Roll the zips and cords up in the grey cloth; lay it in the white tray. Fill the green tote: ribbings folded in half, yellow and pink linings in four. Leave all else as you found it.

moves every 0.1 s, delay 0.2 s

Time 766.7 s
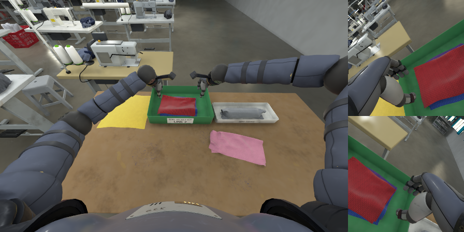C552 R540611383493600505500495600049t515515624i521579625m504579625r487579622l473581609e600535305 L481613384507600505500505400048t515485624i521422626m504421625r487421622l473419609e416584307 E500552

B500500527
R498500500 L498500500 B500500546
B500500558
L496500500500500499500 B500500561
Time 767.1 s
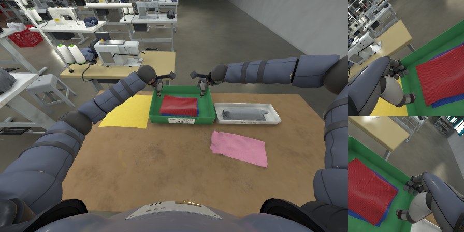C552 R540612383493600505500495600049t515515624i521579625m504579625r487579622l473581609e597535308 L480612384506600505500505400048t515485624i521422626m504421625r487421622l473419609e413584305 E500552

R498499500 B500500555
B500500541
R503500499 B500500523
L503500500
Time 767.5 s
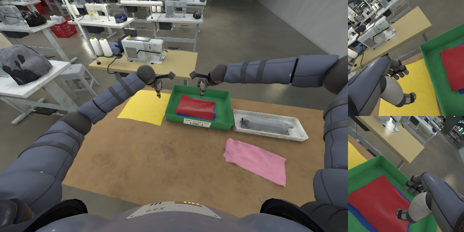C552 R540611383493600505500495600049t515515624i521579625m504579625r487579622l473581609e599535307 L480613384507600505500505400048t515485624i521422626m504421625r487421622l473419609e415584305 E500552

R504500500 L504500500
R502500500
hold
hold
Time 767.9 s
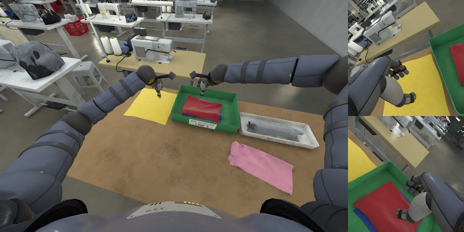C552 R540612383493600505500495600049t515515624i521579625m504579625r487579622l473581609e599535305 L481613384507600505500505400048t515485624i521422626m504421625r487421622l473419609e415584307 E500552

R496500500 L496500502500501500500
R492500501500501500500 L493501504t500501500i500499500
R487501502500502500500 L488501506500502500500
R482501502500503499500t500499500i500501500r500501500l500501500 L483501507500503501500m500499500r500499500l500499500
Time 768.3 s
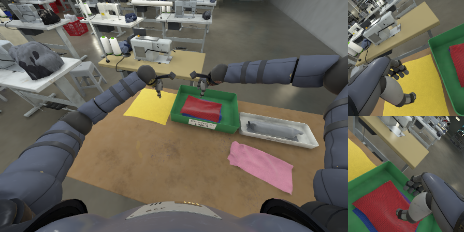C552 R539612383493600505501495600049t515515624i521579625m504579625r487579622l473581609e598535306 L479613385507600505499505400049t515485624i521421626m504421625r487421622l473419609e415584307 E500552

R475501502500503499500 L478502509500504501500
R471502503500504499500m500501500 L474504512500505501500t500501500i500499500
R467504503500505499500t500499500r500501500e468501514 L470506514500505501500r500499500
R463506503500505499500e464502514 L467507515500505501500
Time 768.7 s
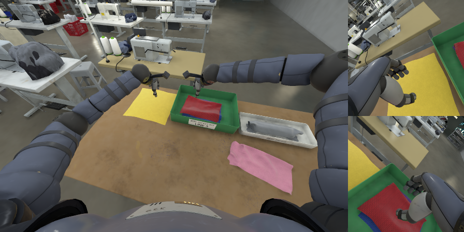C552 R531612384494600505505495600050t515514624i521579625m504579625r487580622l473582609e590536311 L472613388506600505494505400050t515486624i521421626m504420625r487420622l473418609e410583305 E500552

R461507502500504499500e463506513 L466508516500505501500
R461507502500504499500i500501500 L466510516500505501500m500499500
R462508502500504498500e464516510 L467511516501504501500
R462509502500504498500e465521508 L468511516501503501500
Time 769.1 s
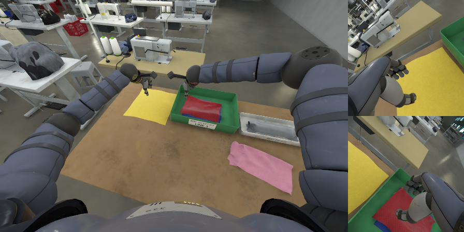C552 R513615386496600506512495599051t515514624i521579625m504580625r487581622l473582609e575538316 L457617395505600504486505401051t515486624i521420626m504420625r487419622l473418609e406581303 E500552

R462510501500504499500e462517506 L469513515500503501500
R463511501499504499500 L469515515500502502500
R463513501499503498500 L470518515500502502500
R465516500499502498500 L473521514499502502500
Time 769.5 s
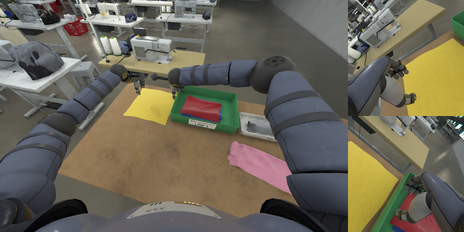C552 R497620386499600505518496598051t515514624i521580625m504580625r487581622l473582609e558546319 L443623402503600504481505402052t515486624i521420626m504419625r487419622l473418609e405581303 E500552

R472520499500502499500e470529497 L478526513e507500503
R480524498500502500500e480535496 L483530512500501501500e515504506
R489527498e488534495 L488531509e518507505
R495527499e492529495 L495530506e518506505
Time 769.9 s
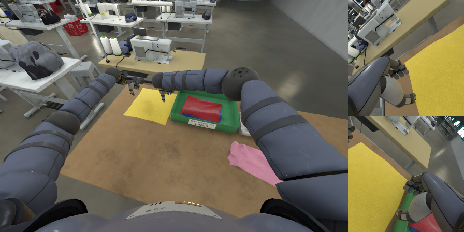C552 R486626386501600503521496598051t515514624i521580625m504580625r487581622l473582609e545557318 L434632407501600503479503402052t515486624i521420626m504419625r487419622l473418609e410581305 E500552

R497527498e493527495 L498528503
R498523499e494524495 L499523501
R498519500e495522494 L499518500
R498516500e495519494 L500515500
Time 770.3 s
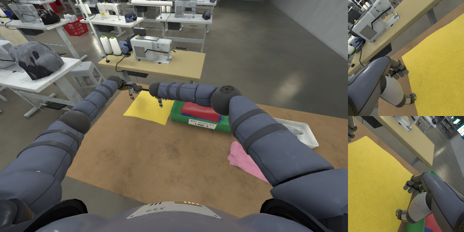C552 R483638386501600503521497598051t515514624i521580625m504580625r487581622l473582609e542569316 L431645410501600503479503402052t515486624i521420626m504419625r487419622l473418609e417584307 E500552

R499511500e496513496 L501511500
R500506500e497509498 L501508500
R500503500 L500504500
hold
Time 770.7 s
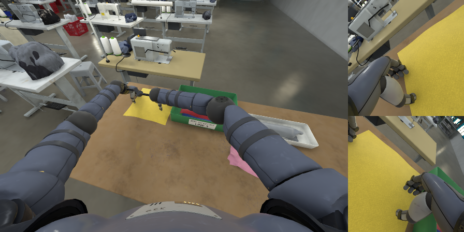C552 R482644386501600503521497598051t515514624i521580625m504580625r487581622l473582609e540575314 L431650410501600503479503402052t515487624i521420626m504419625r487419622l473418609e420585308 E500552

hold
hold
hold
L499503499
L497503498
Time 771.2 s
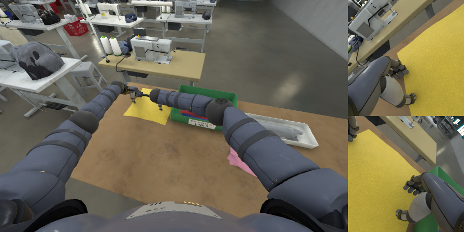C552 R482644386501600504521496598051t515514624i521580625m504580625r487581622l473582609e540575314 L431651410501600503479503402052t515487624i521420626m504419625r487419622l473418609e420584309 E500552

L495503497
L493503496t499501500
L490503495
L488503494
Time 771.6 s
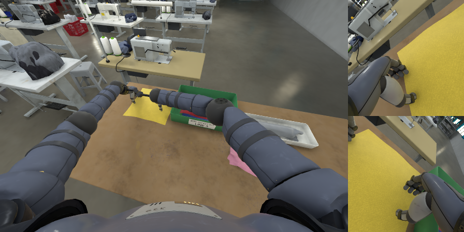C552 R482644386501600504521496598051t515514624i521580625m504580625r487581622l473582609e540575314 L430650409501600503479503402051t516485624i521420626m504419625r487419622l473418609e418585307 E500552

L489503494t499502501
L488503494t499503501
L488504494
L488504494t498503500
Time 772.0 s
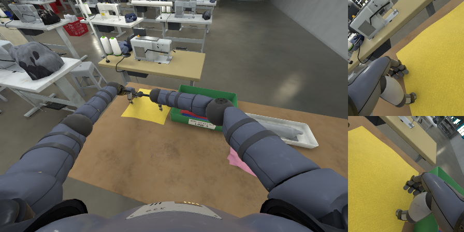C552 R482644386501600504521496598051t515514624i521580625m504580625r487581622l473582609e540575314 L426650407501600503479503402051t516485625i521420626m504419625r487419622l473418609e414586305 E500552

L488504494
L489504494
L489504494t498503500
L491504495
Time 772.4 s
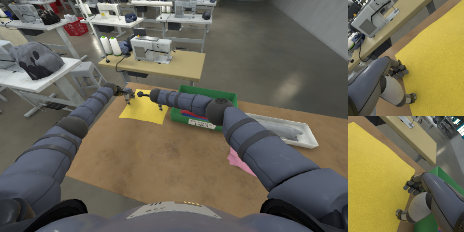C552 R482644386501600504521496598051t515514624i521580625m504580625r487581622l473582609e540575314 L421650405501600503479503402052t515486625i521420626m504419625r487419622l473418609e410587303 E500552

L494503496
hold
L498503499t499503499
hold
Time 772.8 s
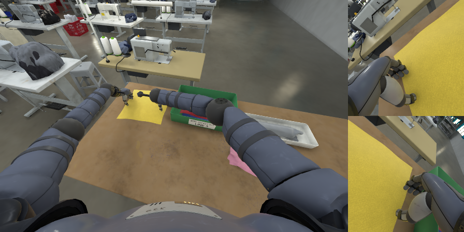C552 R482644386501600504521496598051t515514624i521580625m504580625r487581622l473582609e540575314 L419650404501600503479503402052t515487625i521420626m504419625r487419622l473418609e408587302 E500552

Lt499502499
hold
Lt499501500
R500500502 Lt499500501
R501500505500499500500
R502501509500498500500e497505498 Lt500500501
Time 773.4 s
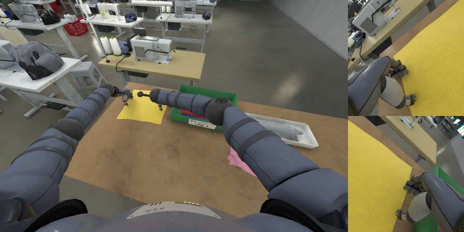C552 R482644386501600504521496598051t515514624i521580625m504580625r487581622l473582609e540575314 L419651404501600503479503402053t514488624i521420626m504419625r487419622l473418609e409587302 E500552

R503503512500497500500e496507497
R503506512500497500500e494506496
R503507512500497500500
R502510510 Lt500499500
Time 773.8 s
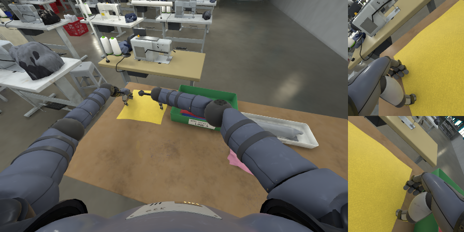C552 R483645390500600503518497598051t515514624i521580625m504580625r487581622l473582609e538577313 L419650404501600503479503402053t514488625i521420626m504419625r487419622l473418609e408587302 E500552

R501512507
R500511503
R500508501
R501506501 Lt500499500
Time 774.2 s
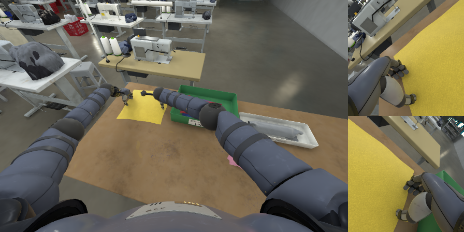C552 R484650393500600503516497599051t515514624i521580625m504580625r487581622l473582609e533579311 L419650404501600503479503402053t515487625i521420626m504419625r487419622l473418609e409587302 E500552

hold
hold
hold
R500503500 L500504500
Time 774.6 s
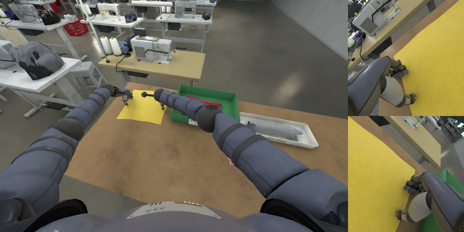C552 R484651394500600503516497599052t515513624i521580625m504580625r487581622l473582609e532580310 L419651404501600503479503402052t515487624i521420626m504419625r487419622l473418609e409587302 E500552

hold
R500504500 Lt501499500
hold
Rt500503500i500499500m500499500r500494500l500494500 Lt501497500i500502500m500501500r500506500l499506500
Rt500507500i500496500m500498500 L500505500t501493499i500504499m500502499
R500505501t500501500i500499500m500499500 Lt501487498i500507499m500504499
Rt500508499i500497500m500498499 Lt501480497i500510499m500506499r500503500l500502500
Rt500502500m500498500r500502500l500502500 Lt501482497i500509499m500506499r500503500l500502500
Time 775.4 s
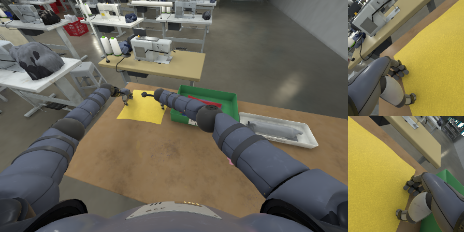C552 R484651394500600503516497599048t515515624i521578625m504579625r487576622l473577609e531580310 L419651404501600503479503402048t515485624i521423625m504421625r487424622l472423609e409587303 E500552

R501504501t501507500i500497500r500498500l500498500 Lt500506502i500497501m500500501r500498500l500497500
Rt501513499i500494500m500497500 L500504500t499514503i500493501m500498501l500497500
R501505500t501503500i500499500m500499500 Lt499518503i500491501
Rt500498500i500501500r500503500l500503500 Lt500516502i500497500
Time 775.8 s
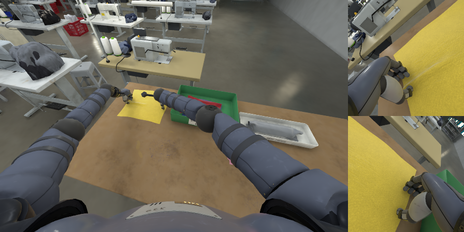C552 R484651394500600503516497599041t515520624i521575625m504576625r487574622l473576609e532580310 L419651405501600504479504402033t515473623i521426625m504424625r487425622l472422609e409587302 E500552

R500504501t500493501 Lt500515501
Rt500494501i500500501m500499500r500501500l500502500 Lt500510501i500503500m500502500r500502500l500502500
R500505500i500499500 L499507499
Rt500499501i500499500m501500500r500495500l500495500 Lt501500500i500501500m501500500r500505500l500505500
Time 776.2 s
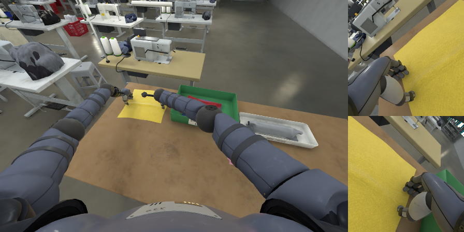C552 R484651394500600503516497599039t515521624i521576625m504576625r487576622l473578609e531580310 L419650405501600504479504402045t515484625i521423625m504424625r487424622l472422609e409587302 E500552

Rt500506500i500496499m500498500r500495500l500494500 Lt501492499i500502500m500501500
R499506500t499500500i500499500m500499500r500495500 L498506499t502485497i500505499m500502499l500504500
Rt500506499i500496500m500498500 Lt502478495i500510498m500505499r500502500
Rt500500501i500501500m500500501 Lt502480496i500509498m500505499r500502500l500502500
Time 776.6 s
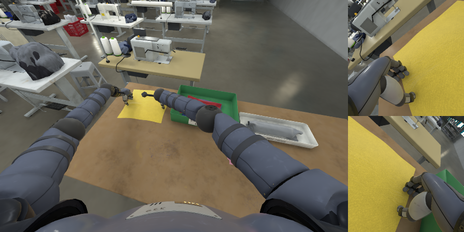C552 R484651394500600503516497599036t515523624i521573625m504574625r487571622l473573609e531580310 L419651405501600503479503402042t515482624i521426625m504425625r487428622l472426609e409587303 E500552

R501506501t501505500i500498500m500499500l500499500 L500504501t501490498i500506499m500505500r500503500l500503500
Rt501498501i500500501r500499500l500498500 L500504500t500498500m500504500r500504500l500504500
R502506500t502504500i500496500m500498500r500498500l499497500 Lt499503502i500501501r500505500l500505500
Rt501499501i500499500m500497500r500502500l499502500 L499505500t499505502i500499501m500501501r500504500l500504500
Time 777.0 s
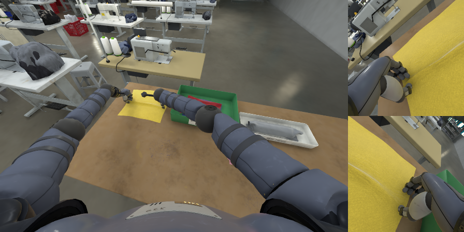C552 R484651394500600503516497599033t514524624i521572625m504573625r487569622l473572609e531580310 L419651404501600504479504402013t517461620i521435624m504431624r487431622l472429609e409588302 E500552

R501505500t501503500i500498499m500499500r500498500l500498500 Lt499506502r500503500l500503500
R501505501t500498501i500501500m500498500r500503500l500503500 Lt499505502m500501501r500503500l500503500
Rm500499500 Lt499506502i500498501
Rt500501500i500500501r500497500l500497500 Lm500500501r500501500l500501500
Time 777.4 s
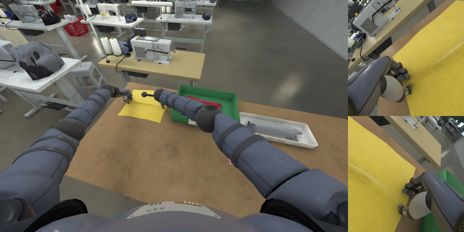C552 R484651394500600503516497599030t515525624i521569625m504571625r487569622l472570609e531580310 L419651405501600504479504402015t516464622i521436624m504433624r487436622l472434609e409588303 E500552

Rt500507499i500497500m500499500r500495500 Lt499507502i500498501m500499501r500498500l500498500
Rt500501500i500499500 Lt499508502i500499501m500500501r500496500l500496500
Rt501507499i500497499m500498500r500497500l500497500 Lt499510503
Rt500500501i500498500m500497500r500501500l500501500 Lt499510502
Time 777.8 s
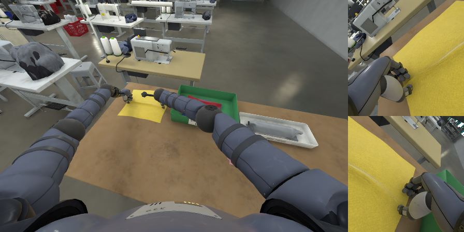C552 R484651394500600503516497599027t515527624i521568625m504570625r487566622l473568609e531580310 L419651405501600504479504402017t516466623i521434625m504434625r487435622l473433609e409587303 E500552

Rt501504499i500497499m500499499r500498500l500498500 Lt499511502i500498500
Rt501510498i500494499m500497499l500498500 Lt499511502i500499500
Rt500499500i500500501m500499500r500501500l500501500 L499506499t499511502
Rt500498501i500502501m500501501r500499500l500499500 Lt500502501i500503500m500501500r500506500l500506500
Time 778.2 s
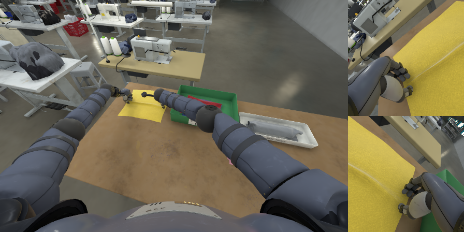C552 R484651394500600503516497599023t515529624i521566625m504568625r487565622l473567609e531580310 L419651405501600504479504402020t515469623i521434626m504434626r487433622l473431609e409587303 E500552

Rt500502500i500499500m500499500r500498500l500498500 Lt501495499i500505499m500503499
Rt500497501i500499500m499500500 L498506498t501490497i500507498m500504498
R500505500t500503499i500496499m500498499r500497500l500497500 L499505499r500503500l500503500
Rt501508498i500494498m500497499l500498500 Lt500494499m500502500
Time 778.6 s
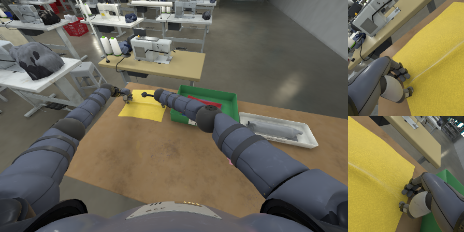C552 R484651394500600503516497599017t515533623i521564625m504566625r487563622l473564609e531580310 L419651405501600503479504402015t515467623i521438625m504436625r487439622l473437609e409587303 E500552

Rr500498500 Lt500499500
Rt501505499 L500504500t500501501i500499501
R500504500t500501500i500499500l500499500 Lt500503501r500501500l500501500
Rt499498501i500500501m500500501r500499500 Lt500504501i500498501m500499501
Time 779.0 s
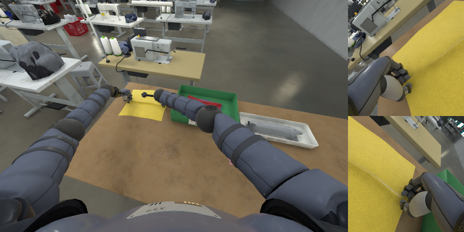C552 R484651394500600503516497599007t516539621i521559623m504564624r487561622l473563609e531580310 L419651404501600504479504402007t516462622i521441624m504439624r487440622l473439609e409587302 E500552

R500504500t499496501i500501501l500499500 Lt500504502r500502500l500502500
R500505500t499495502r500499500l500499500 Lt499505502
Ri500502501r500498500l500498500 L499505499i500498501
Rt500499501i500500501m500500501r500499500 L499506499t500503501i500500501
Rm500499500r500499500 Lr500501500
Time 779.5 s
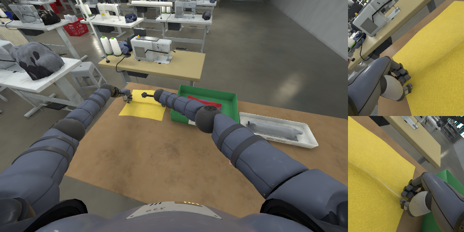C552 R484651394500600504516496599007t516539622i521558624m504563624r487559622l473561609e531580310 L419651405501600504479504402009t515463623i521439625m504439625r487442622l473441609e409587302 E500552

Rr500499500 Ll500501500
Rm500499500l500499500 Lt500503501m500501500
Rt500497501r500499500 Lt500504501r500501500
Rt499496501i500501500r500499500 L499506499
Li500499500
R500505499t500499500i500499500 L499504499t500500501i500501499
R500502499t500504500i500497500m500498500 L499501499t500496499i500503499m500502500
R501500499t501510497i500494498m500496499 L499500499t501490497i500506498m500503499
Rt501513496i500493498m500496499l500499500 L499499500t501486495i500508498m500505499l500501500
